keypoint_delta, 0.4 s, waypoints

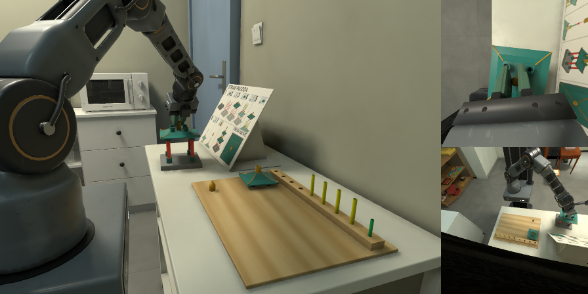R -149 162 945, -28 80 53, 88 -1 48, 15. Base. Camera 320, 0 27 96, 100 0 0

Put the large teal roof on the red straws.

R500500500489501495510501506 B500500500
